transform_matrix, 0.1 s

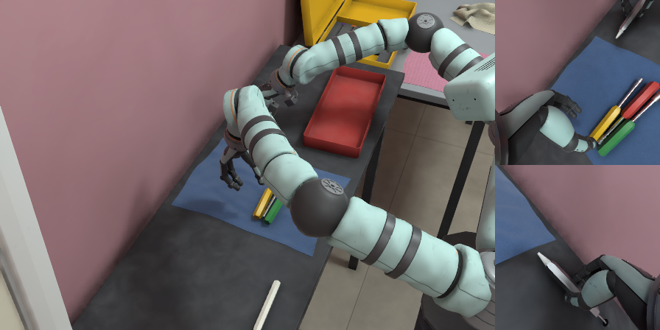R 717 -226 13, 0 0 -100, 100 9 0, 14, tips 13 26 105, 18 52 106, 3 52 105. L 622 56 77, -50 2 -86, -86 3 50, 46, tips 12 -10 105, 18 -68 105, 3 -69 106. Base. Camera 256 923 978, 29 -68 -67, -92 -40 1
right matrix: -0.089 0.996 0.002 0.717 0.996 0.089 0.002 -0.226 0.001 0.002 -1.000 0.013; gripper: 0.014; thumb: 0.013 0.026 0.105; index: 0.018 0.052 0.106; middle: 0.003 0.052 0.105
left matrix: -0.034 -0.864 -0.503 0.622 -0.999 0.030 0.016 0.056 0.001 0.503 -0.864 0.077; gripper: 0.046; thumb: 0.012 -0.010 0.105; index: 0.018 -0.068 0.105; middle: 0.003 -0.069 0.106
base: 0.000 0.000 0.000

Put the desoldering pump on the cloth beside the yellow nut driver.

right matrix: -0.089 0.996 0.002 0.718 0.996 0.089 0.001 -0.226 0.001 0.002 -1.000 0.027; gripper: 0.000; thumb: 0.015 0.043 0.099; index: 0.017 0.040 0.102; middle: 0.004 0.046 0.103
left matrix: -0.025 -0.882 -0.470 0.614 -1.000 0.022 0.011 0.070 0.000 0.470 -0.882 0.078; thumb: 0.013 -0.010 0.105
